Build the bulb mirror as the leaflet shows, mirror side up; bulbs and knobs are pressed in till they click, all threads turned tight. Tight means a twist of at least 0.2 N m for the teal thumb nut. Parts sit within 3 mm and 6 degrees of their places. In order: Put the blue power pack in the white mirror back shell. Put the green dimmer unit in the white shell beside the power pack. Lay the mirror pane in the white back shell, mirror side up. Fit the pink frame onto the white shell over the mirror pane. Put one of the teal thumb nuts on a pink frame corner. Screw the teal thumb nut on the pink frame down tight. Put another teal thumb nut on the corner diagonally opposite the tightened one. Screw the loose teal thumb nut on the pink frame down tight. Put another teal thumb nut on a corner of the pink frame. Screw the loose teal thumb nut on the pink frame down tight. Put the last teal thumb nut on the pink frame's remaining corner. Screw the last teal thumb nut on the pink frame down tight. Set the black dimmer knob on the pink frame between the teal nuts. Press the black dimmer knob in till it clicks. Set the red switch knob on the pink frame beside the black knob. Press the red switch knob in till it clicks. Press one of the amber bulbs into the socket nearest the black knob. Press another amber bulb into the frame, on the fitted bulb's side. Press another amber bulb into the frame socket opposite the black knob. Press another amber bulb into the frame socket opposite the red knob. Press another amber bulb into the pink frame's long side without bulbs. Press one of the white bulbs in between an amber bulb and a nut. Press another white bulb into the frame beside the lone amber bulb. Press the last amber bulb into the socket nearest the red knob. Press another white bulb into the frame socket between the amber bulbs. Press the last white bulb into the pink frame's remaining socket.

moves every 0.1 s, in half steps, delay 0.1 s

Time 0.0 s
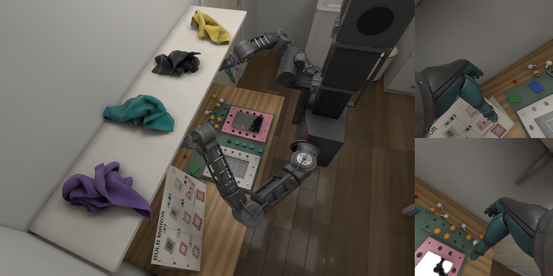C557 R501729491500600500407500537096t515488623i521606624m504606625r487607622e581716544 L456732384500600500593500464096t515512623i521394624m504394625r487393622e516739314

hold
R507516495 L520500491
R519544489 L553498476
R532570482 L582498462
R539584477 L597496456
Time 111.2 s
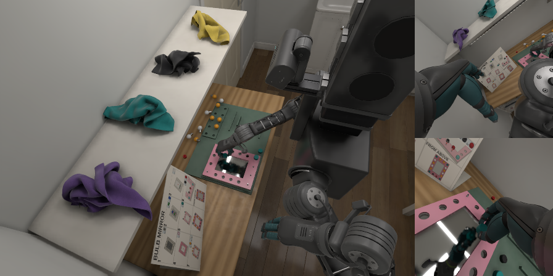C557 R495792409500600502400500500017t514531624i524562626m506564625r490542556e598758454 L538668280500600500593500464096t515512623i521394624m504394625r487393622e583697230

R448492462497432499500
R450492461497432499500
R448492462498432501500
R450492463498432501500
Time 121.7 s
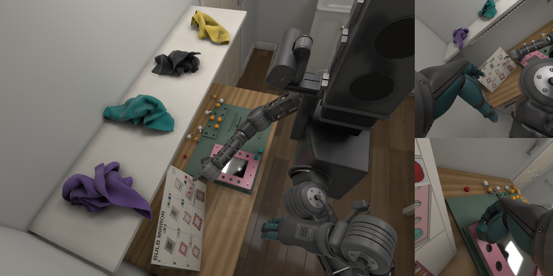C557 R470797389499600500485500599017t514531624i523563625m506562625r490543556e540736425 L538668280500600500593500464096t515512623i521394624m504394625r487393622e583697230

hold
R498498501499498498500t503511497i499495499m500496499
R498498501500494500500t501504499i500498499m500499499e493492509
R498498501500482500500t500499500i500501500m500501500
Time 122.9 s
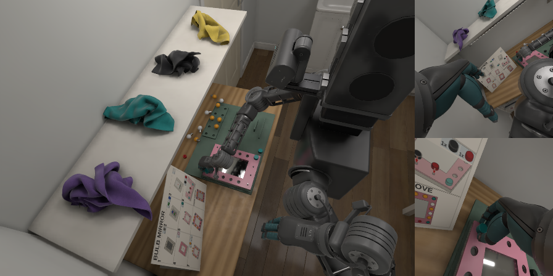C557 R469797389499600502408499538023t514527624i524566625m506565625r490543556e542729453 L538668280500600500593500464096t515512623i521394624m504394625r487393622e583697230

R501498502497390497500r500498506e502438565
R500500500497404499500r500498506
R498498501497420499500i500501500r500499504
R500500500497428499500e470430505
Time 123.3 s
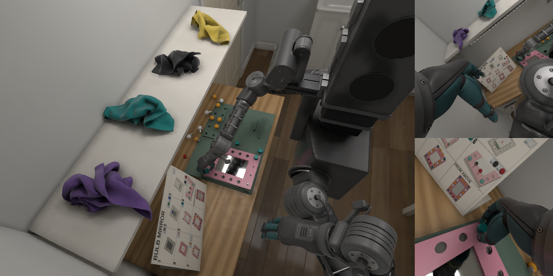C557 R470797389500600502407500462026t514526624i524567625m506567625r490541562e543717467 L538668280500600500593500464096t515512623i521394624m504394625r487393622e583697230

R496498501499438498500m501500500r500500501
R494498502499448498500
R496500501499454498500r500500501
R496498501498454501500
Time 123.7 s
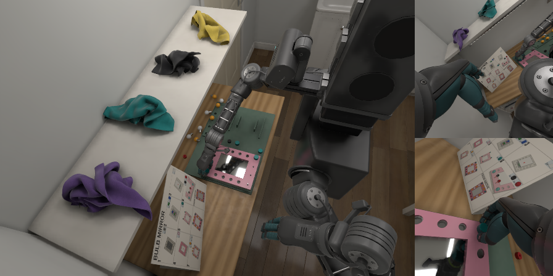C557 R470797390500600501434501425026t514526624i524568625m506567625r490540565e537704466 L538668280500600500593500464096t515512623i521394624m504394625r487393622e583697230

R497498499498454501500r500500501e513548495
R499500498500444500500e521572486
R500500500500432500500e514576467
R500500500500424500500e502568448
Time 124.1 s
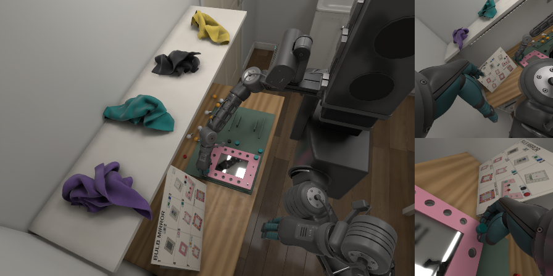C557 R469797390499600501464501407026t514526624i524568625m507567625r490540566e539712464 L538668280500600500593500464096t515512623i521394624m504394625r487393622e583697230

R498500501500412500500
R500502500500398500500
R497498499500400500500
R497500499502414499500
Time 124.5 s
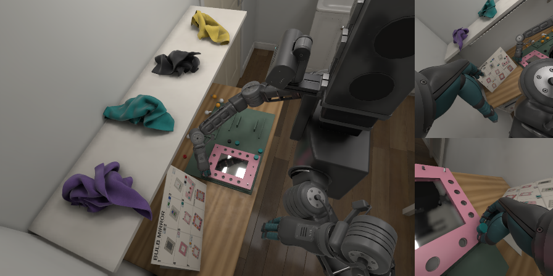C557 R469797390499600501526501403026t514526624i524568625m507567625r490540566e535721449 L538668280500600500593500464096t515512623i521394624m504394625r487393622e583697230

R498500501503424501500
R498498501503448501500
R498498501503476501500
R497500503504494501500
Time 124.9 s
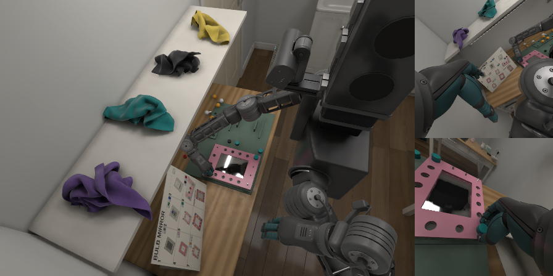C557 R470797389500600499571500430026t514526624i524568625m507567625r490540566e528718427 L538668280500600500593500464096t515512623i521394624m504394625r487393622e583697230

hold
hold
hold
hold
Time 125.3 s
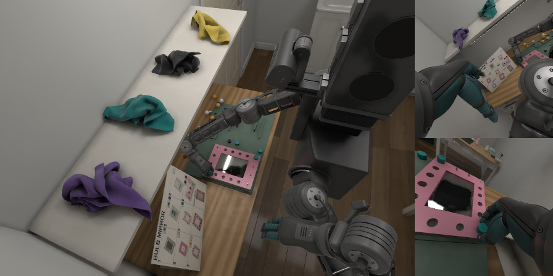C557 R469798390500600501573501432026t514526624i524568625m507567625r490540566e528717424 L538668280500600500593500464096t515512623i521394624m504394625r487393622e583697230

R500500500500502500500t501504500i500496500m500495500
R500500500500506500500
R501500502500518500500i500496500m500495500
R501500502500536500500t500498500i500496500m500500499
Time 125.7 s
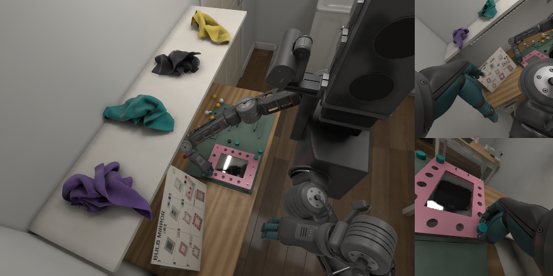C557 R469797390500600501572501430021t515529624i524565625m507564626r490540566e528717425 L538668280500600500593500464096t515512623i521394624m504394625r487393622e583697230

R501500502500562500500t501502500i500499500m500498499
R501500502500586500500t501508498i499498499m499495498r500500499e542520621
R501500502498598501500t501513497i499495498m499492498r500500497
R499500503498602501500t501513497i499494498m499492497
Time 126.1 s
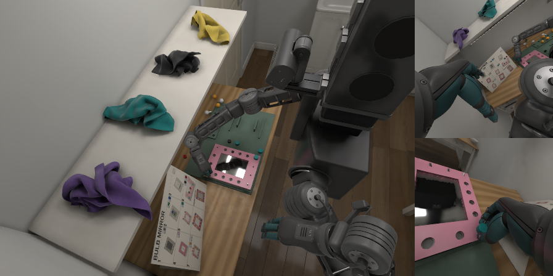C557 R469797390500600502546502411021t515529624i524564625m507565625r490540566e533721444 L538668280500600500593500464096t515512623i521394624m504394625r487393622e583697230

R499500503498598501500i499493498m500491497r500500497e547502587
R499500503501584502500r500500497
R501500502501574502500
R501500502499570503500r500500497e523498534
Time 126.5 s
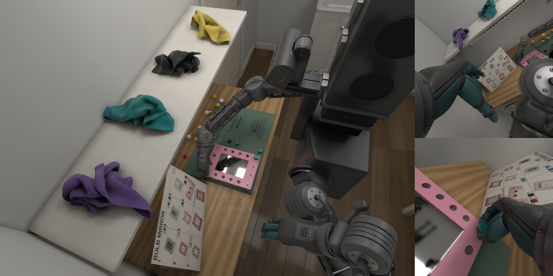C557 R470797390500600502471502404018t515531624i524563625m506564626r490540562e542721462 L538668280500600500593500464096t515512623i521394624m504394625r487393622e583697230

R501500502498568501500
R500500500500566500500r500501497
R500500500500564500500
R500500500501574502500
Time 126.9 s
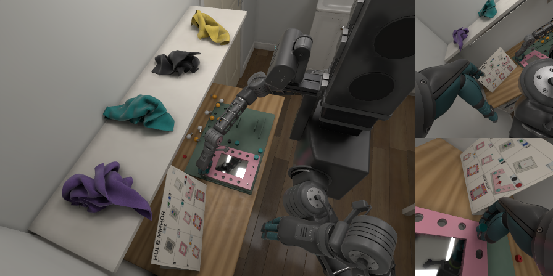C557 R470797390500600501430501429018t515531624i524563625m507564626r490541558e546722467 L538668280500600500593500464096t515512623i521394624m504394625r487393622e583697230

R500500500501586502500t500510497i499495499r500501499
R500500500501596502500t500512496
R500500500501606502500r500501499
R500500500501612502500e498554418
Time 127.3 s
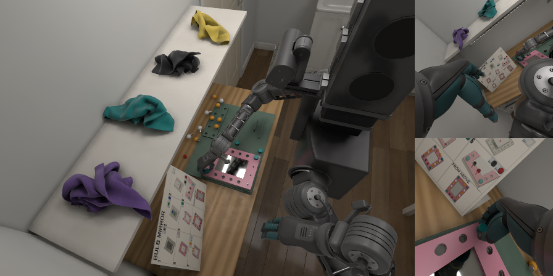C557 R470797390500600501402500481018t515530624i524563625m507564626r490542557e552733463 L538668280500600500593500464096t515512623i521394624m504394625r487393622e583697230

R498500501501614502500
R498500501502614499500
R500500500502616499500e471516385
R500500500502614499500t501511497i500497499m499493497e452482396
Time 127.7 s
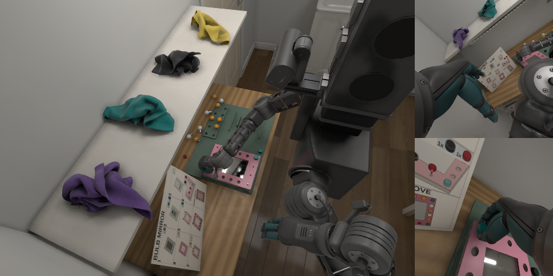C557 R469797389500600500419500558018t515530624i523562625m507563625r490543556e551743444 L538668280500600500593500464096t515512623i521394624m504394625r487393622e583697230

R500500500502612499500t501513497i499496499m499492497e438454410
R500500500502596499500e444448427
R500500500503554501500
R500500500502518499500t501513496
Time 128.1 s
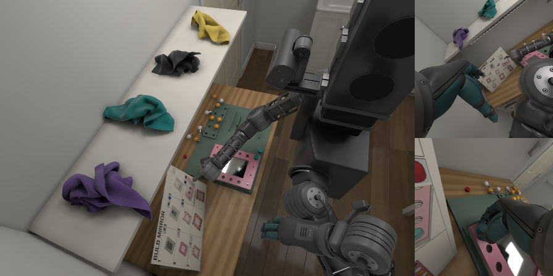C557 R469797389500600500484500599018t514530624i523562625m506563625r490543556e540736425 L538668280500600500593500464096t515512623i521394624m504394625r487393622e583697230

R503500501500502500500t501511497r499501500
Rt501512497
Rt501508498i500498499m500494497
R500500500t500505499m500496499
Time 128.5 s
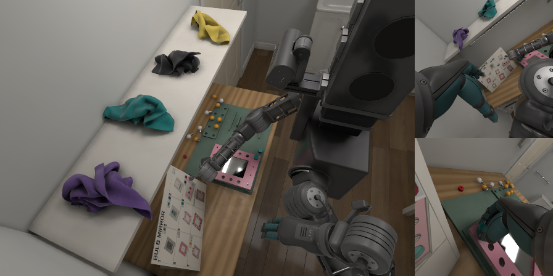C557 R469797389499600501492499600018t515530624i523563625m506563626r489543556e539735423 L538668280500600500593500464096t515512623i521394624m504394625r487393622e583697230

R500500500500498500500t500501500i500499500m500499500e493492505
R500500500500490500500t500499500i500502500m500502500e492490513
R500500500500476500500t500496500i500504500m500504500
R500500500499456498500
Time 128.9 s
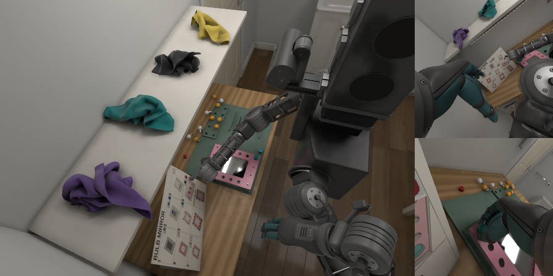C557 R469797389499600501491499600020t515529625i524563625m506564626r489543556e538734424 L538668280500600500593500464096t515512623i521394624m504394625r487393622e583697230

R500500500499424498500
R501500502500398500500r501498504e512488604
R503500503500388500500r501497506
R501500502499386498500m500500499r501497507e514466610
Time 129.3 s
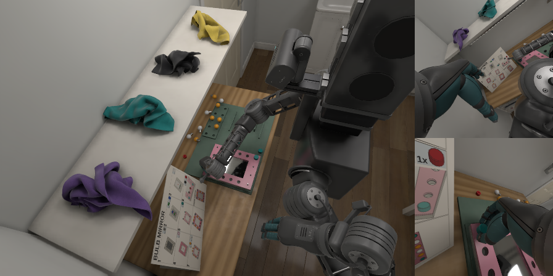C557 R469797389500600501442499582027t515525624i524567625m506568626r490543557e540733439 L538668280500600500593500464096t515512623i521394624m504394625r487393622e583697230

R500500500499386498500r500499505
R500498500497386499500r500500504e514450593
R502498499497386499500i500501500
R498498501497392499500e500436558
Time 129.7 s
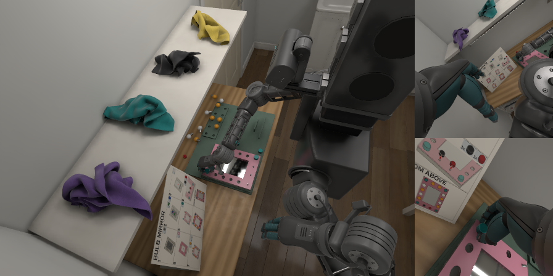C557 R470797389500600502401500513027t515525624i524567625m506568625r490540564e543725459 L538668280500600500593500464096t515512623i521394624m504394625r487393622e583697230

R498498501497408499500
R496498501497422499500e478432516
R500500500497430499500
R496498501497442499500
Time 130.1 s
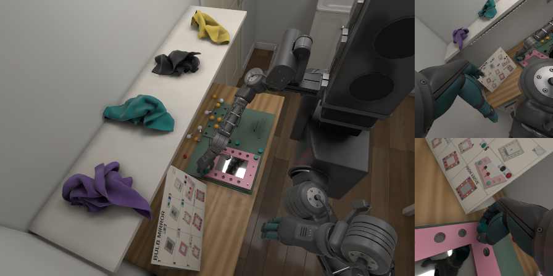C557 R470798390500600502415501447028t515525624i524568625m506568625r490540566e541712468 L538668280500600500593500464096t515512623i521394624m504394625r487393622e583697230

R496498501497452499500
R496498499498456501500
R497498499500456500500
R499498498500452500500e512548493
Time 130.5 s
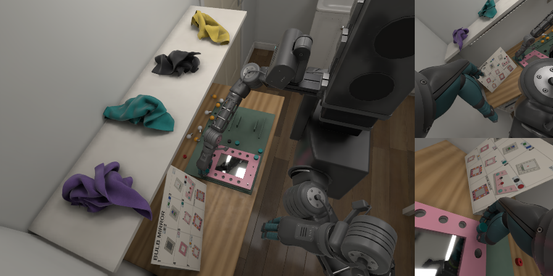C557 R469797390499600501441501419028t515525624i524568625m506568625r490540566e536704465 L538668280500600500593500464096t515512623i521394624m504394625r487393622e583697230

R499498498500442500500e517570483
R500502500500430500500e513576465
R500500500497422499500e499564443
R500500500499408498500
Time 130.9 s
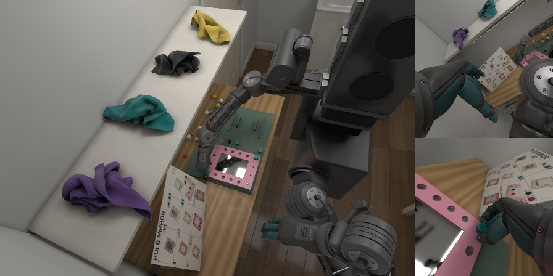C557 R469797390499600502479501402028t515525624i524568625m506568625r490540566e539716462 L538668280500600500593500464096t515512623i521394624m504394625r487393622e583697230

R500500500500398500500
R497500499501404502500
R498500501503416501500
R498500501503426501500
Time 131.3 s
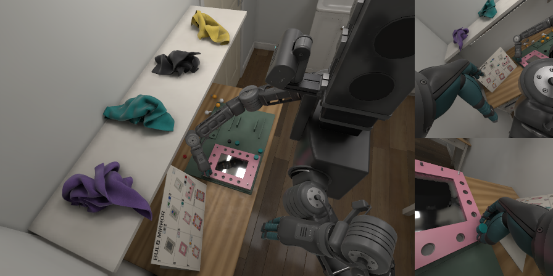C557 R469798390499600500545500410028t515525624i524568625m506568625r490540566e532720442 L538668280500600500593500464096t515512623i521394624m504394625r487393622e583697230

R497498499502452499500
R498498501
hold
hold
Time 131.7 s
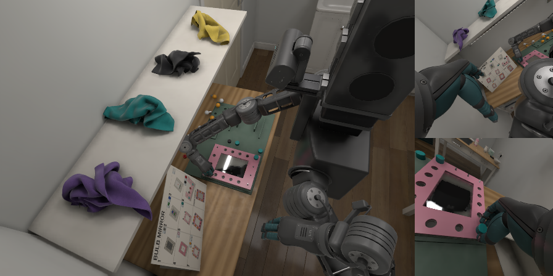C557 R470798389500600499573499431028t515525624i524568625m506568625r490540566e528717424 L538668280500600500593500464096t515512623i521394624m504394625r487393622e583697230

hold
hold
Rt500505500i500496500m500496500
R500500500501506502500
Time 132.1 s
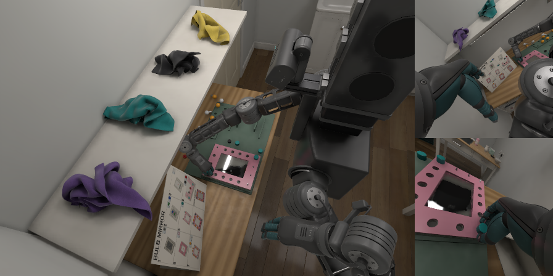C557 R469797390500600501573500431027t515525624i524568625m506568625r490540566e528717424 L538668280500600500593500464096t515512623i521394624m504394625r487393622e583697230

R500500500500518500500t500505500i500496500m500496500
R499502504500536500500t501500500i500495500m500495500
R499502503500562500500t501503499i500499499m500498499
R501500502500586500500t501508498i499496499m500497499r500500498e542522623
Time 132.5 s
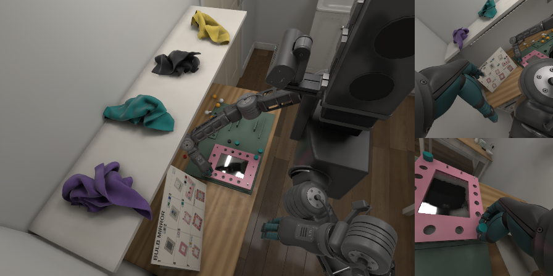C557 R469798390500600501559501419020t515529625i524564626m506564626r490540566e529718432 L538668280500600500593500464096t515512623i521394624m504394625r487393622e583697230

R501500504500598500500t501514496i499494498m500495497r500500497
R501500502500602500500m500494497
R501500502499596503500t502513496i498492498m500493497r500500497e547502589
R500500500499584503500r500500497
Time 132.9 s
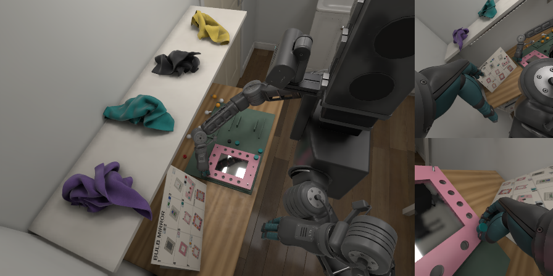C557 R469798390500600502502502400017t514532624i524564625m506564625r490540563e539722455 L538668280500600500593500464096t515512623i521394624m504394625r487393622e583697230

R500500500499574503500
R500500500498570501500t502512497r500500497e523496534
R500500500500568500500
R500500500500566500500r500501497
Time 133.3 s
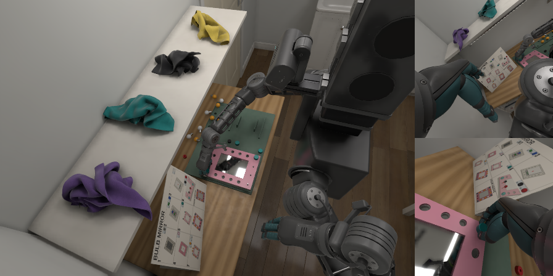C557 R470797390500600501443501418017t515531624i524564625m506564625r490540559e545721466 L538668280500600500593500464096t515512623i521394624m504394625r487393622e583697230

R500500500500564500500
R502500499500574500500
R499500498501586502500r500501499
R499500498501596502500
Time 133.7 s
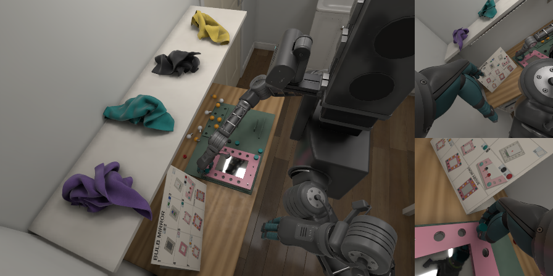C557 R470797390501600501414501449017t514531624i524564625m506564625r490541557e549726467 L538668280500600500593500464096t515512623i521394624m504394625r487393622e583697230

R499500498501606502500
R499500498501612502500
R497500499503614501500e486542403
R498500501502614499500
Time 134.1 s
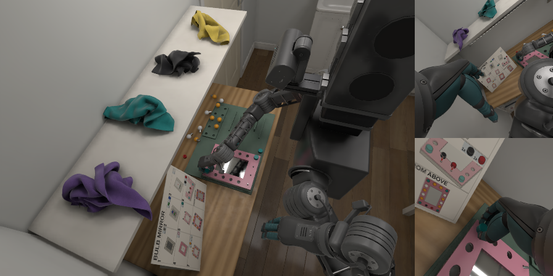C557 R470797389500600500405500531017t514531624i524564625m506563625r490542556e552739455 L538668280500600500593500464096t515512623i521394624m504394625r487393622e583697230

R498500501502616499500e472516387
R500500500502616499500e455486393
R500500500502614499500t503514496i499494498m500495498r499501499e438454405
R500500500502596499500e442446423
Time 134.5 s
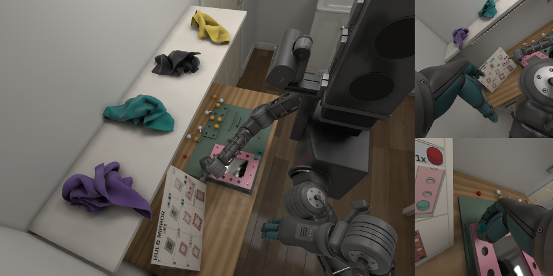C557 R469798389499600500458500591017t514531624i524563625m506563625r490542556e546742433 L538668280500600500593500464096t515512623i521394624m504394625r487393622e583697230

R500498500504554499500
R500498500502518499500
hold
hold
